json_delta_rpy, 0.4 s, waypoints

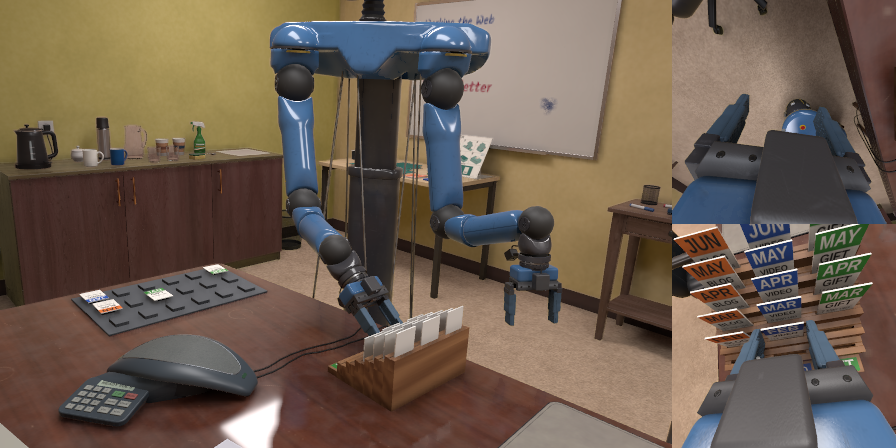R 558 184 83, 42 67 -61, 84 -54 0, 61. L 384 490 88, 8 7 -99, 38 -93 -4, 94. Base. Camera 1621 357 598, -93 -26 -25, -28 96 3

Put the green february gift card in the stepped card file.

{"right": {"position": {"x": -72.4, "y": -118.5, "z": 15.5}, "rotation": {"roll": -16.5, "pitch": 2.0, "yaw": 1.6}}, "left": {"position": {"x": 0.0, "y": -0.1, "z": 0.0}}, "base": {"forward": 0.0, "left": -0.1, "turn_left": 0.0}}
